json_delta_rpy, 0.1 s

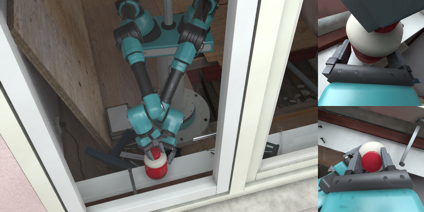R 903 -137 154, 43 31 -85, 57 -82 0, 47. L 869 -127 69, 78 -45 -43, -50 -87 0, 94. Camera 1845 -116 1549, -65 1 -76, 8 100 -6

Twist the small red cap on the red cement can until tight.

{"right": {"position": {"x": 0.3, "y": -0.3, "z": -0.4}, "rotation": {"roll": 0.1, "pitch": 0.1, "yaw": -2.2}, "grip": 0.40}}
